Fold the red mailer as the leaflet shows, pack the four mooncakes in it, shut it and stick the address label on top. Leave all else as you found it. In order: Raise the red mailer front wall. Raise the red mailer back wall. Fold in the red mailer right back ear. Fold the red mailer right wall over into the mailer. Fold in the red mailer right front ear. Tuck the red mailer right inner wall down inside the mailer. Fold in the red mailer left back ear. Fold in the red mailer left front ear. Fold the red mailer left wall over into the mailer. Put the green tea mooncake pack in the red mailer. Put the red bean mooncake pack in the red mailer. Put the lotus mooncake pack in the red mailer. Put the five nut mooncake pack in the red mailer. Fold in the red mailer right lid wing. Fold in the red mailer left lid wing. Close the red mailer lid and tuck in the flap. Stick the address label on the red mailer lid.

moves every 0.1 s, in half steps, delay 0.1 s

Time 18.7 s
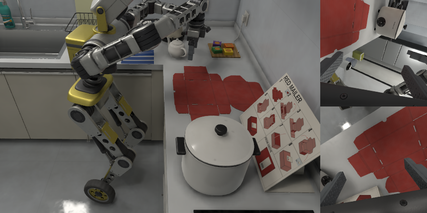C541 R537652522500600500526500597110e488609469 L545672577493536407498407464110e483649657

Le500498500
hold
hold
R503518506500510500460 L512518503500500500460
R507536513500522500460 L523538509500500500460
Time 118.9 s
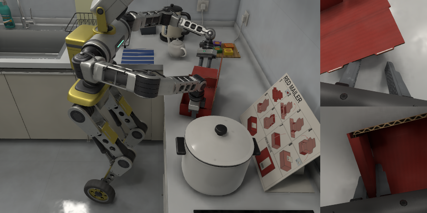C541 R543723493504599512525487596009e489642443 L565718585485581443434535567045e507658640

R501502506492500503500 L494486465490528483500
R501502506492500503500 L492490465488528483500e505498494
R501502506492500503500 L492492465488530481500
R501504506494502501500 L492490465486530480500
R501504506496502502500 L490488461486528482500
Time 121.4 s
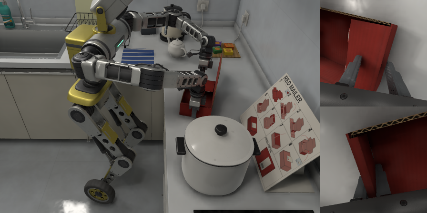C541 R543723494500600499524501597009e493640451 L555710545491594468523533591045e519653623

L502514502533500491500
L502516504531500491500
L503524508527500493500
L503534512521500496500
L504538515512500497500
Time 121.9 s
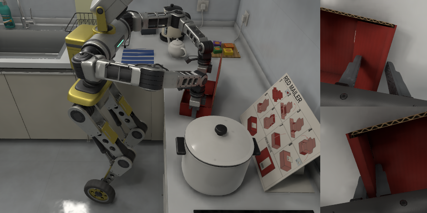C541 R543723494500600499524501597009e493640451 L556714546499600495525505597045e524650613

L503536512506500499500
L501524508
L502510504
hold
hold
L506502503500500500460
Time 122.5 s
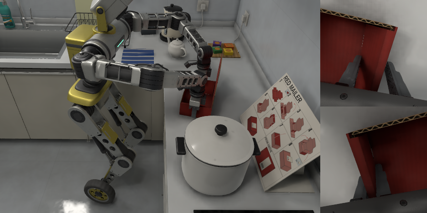C541 R543723494500600499525500597009e493640451 L556720548499600499525501597045e524652611

L510502505500500500460
L509502507502500500466
L505504507
R500504498
hold
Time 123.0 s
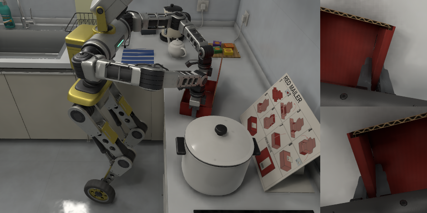C541 R544723494500600500525500597009e493640451 L557720549499600500525501597009e524652612

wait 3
R500502498500500500507 L500506496500500500507
hold
L500512498
L500518498
L500524498
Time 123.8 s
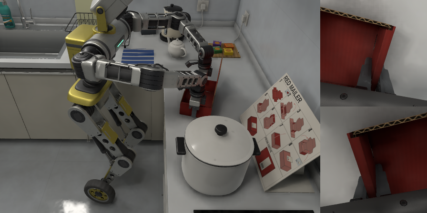C541 R544723494500600500525500597009e493640451 L557720549499600500525500597009e524652611

L500530498498498500507
L500532498
L498530498
hold
R504502498 L500520498
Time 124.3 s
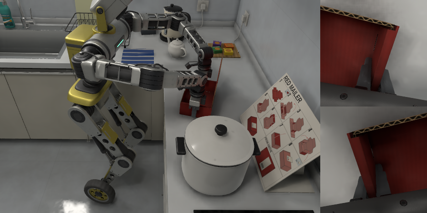C541 R543723494500600500525500597009e493640451 L558722548500600499525500597010e524653611

R519502496 L514512498
R535500496 L533504495500500502500
R539498496 L539502496
R532500497 L533502495
R518500498 L520502498
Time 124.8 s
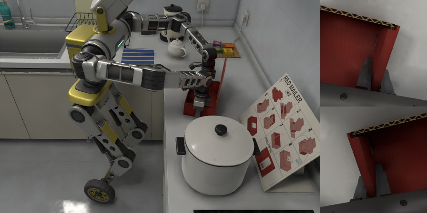C541 R549723493500600500525500597009e494642454 L563723548500600499525501597009e525654608

hold
R502500500
hold
R500500500500500500511 L500502500500500502511
hold
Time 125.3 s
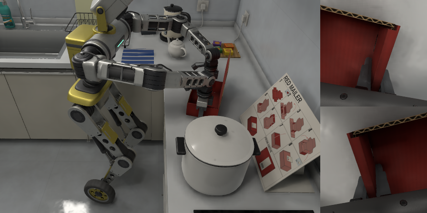C541 R552723493500600500525500597010e495643456 L566723547500600499525501597009e526654606

hold
hold
R502496500 L500494500
R502474500 L500472500
R500448502 L500448500
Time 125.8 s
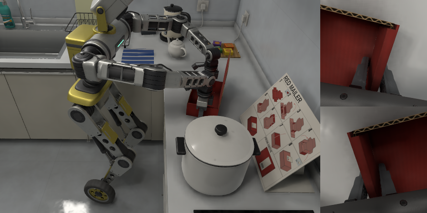C541 R552722493500600500525500597020e495643456 L566722547499600499526501597020e526654606

R498434500 L500436500
R500436500 L500436500
R500440500 L500442500
R500450500 L500450500e500470498
R500470500 L500470500
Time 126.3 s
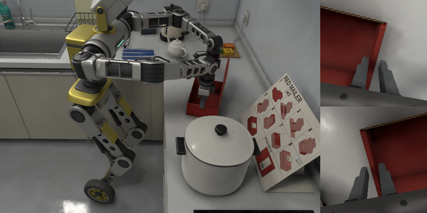C541 R552705493500600500525500597020e494635454 L566705547499600499526501597020e526647608

hold
hold
hold
R498506504498500500480 L496506498500500500480
R495514508 L492512495
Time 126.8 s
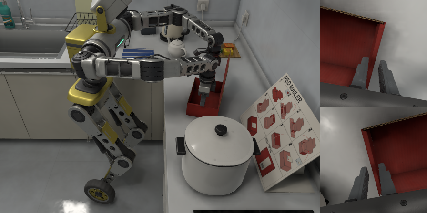C541 R552703493500600500526500597020e493633454 L566703547499600499526501597015e526644608

R495518506500500500500 L494518497
R498520502 L498520500
R500522500 L500522500
R500524500 L500524500
L500526502
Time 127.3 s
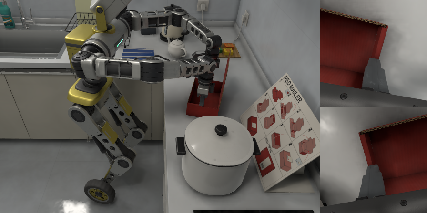C541 R551706494501600500526500597000e494634454 L565706547500600499526501597000e526646608

hold
hold
hold
hold
hold
R494494499 L499498506502498502540
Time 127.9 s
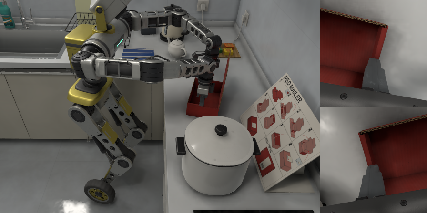C541 R551706495501600500526500597000e494635454 L565706547500600499526501597000e526646608

R485464504 L495472513502494502540
R462438518 L484458533500482500540
R435430529e474442479 L472460555500472500540
R422434534 L468472569500466500534
R420438534 L468476571500464500500
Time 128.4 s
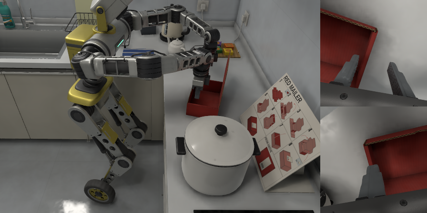C541 R543695498501600500525500597000e490626451 L561699554499600499513501599068e523643615

R420440534 L466478569500464500500
R424446532 L466478569502464502500
R439456526 L466478569502466502500
R456468519e484472500 L466478569500466500500e456490558
R477482510 L468478569500464500500
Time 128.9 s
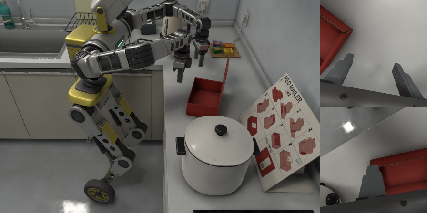C541 R522680507501600499525500597000e483615447 L552693573499600500479500598074e513641634

L468478569500464502500
L468478569500466502500
L466478569502466500500
L466478569502464500500
L469478567500464502500
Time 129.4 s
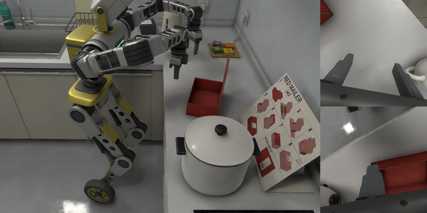C541 R520678508500600499526500597000e482612447 L543687593500600500448500585074e498641648

L469480565500468502500
L471482561502470500500
L477484550502474500500
L482488536500482500500
L492494519500492500500
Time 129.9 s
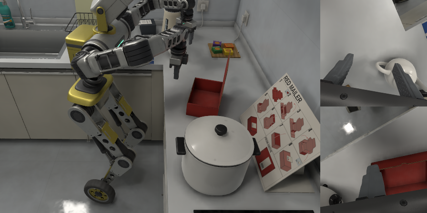C541 R519678508500600500525500597000e482612447 L535681609500600500424500566074e484644657

hold
hold
hold
B500500499
B501500491
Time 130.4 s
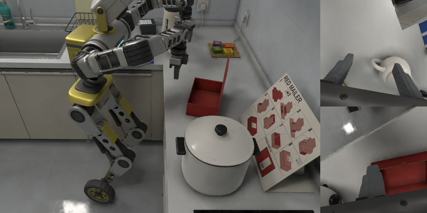C541 R520678508500600499526500597000e482612447 L534680612500600500422500563074e482644658

B503500476
B506500459
L500500496 B508500446
R500502498 B509499438
L500500498 B509499434
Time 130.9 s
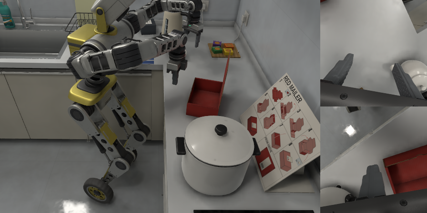C541 R517678495500600499539500592000e473612441 L546680595500600500432500573074e497644650

R498500498 B508500436
B507500444
B506500456
L500500502 B504500470
R502500501 B502500487
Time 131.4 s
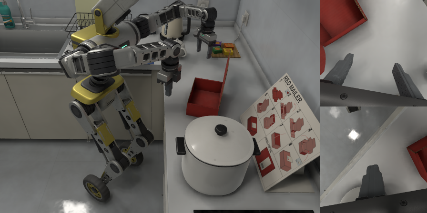C541 R509678475500600500557500582000e454612431 L559680568499600500448500586074e524644630

L499500504500498500500
hold
hold
R500500500
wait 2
R500504500 L500504500
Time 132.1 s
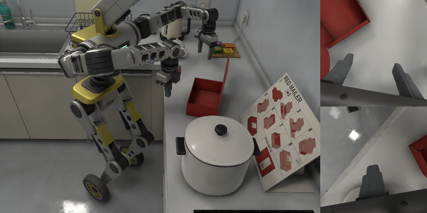C541 R509678474500600499558500582000e453612431 L559680567499600500449500586074e527644628

R500516500e500516500 L500516500e500516500
R500534500e500534500 L500532500e500534500
R500546500e500544500 L500544500e500544500
R500548500e502546499 L500550500e498544501
R500546500e502544499 L500548500e498542501
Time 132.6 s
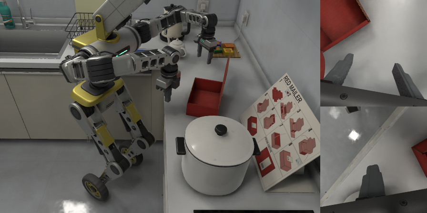C541 R509686474500600499558500582000e453619431 L560688567499600500449500586074e527650628

R500538500e500540500 L500538500e500540500
R500524500e498530501 L500522500e501534498
hold
hold
hold
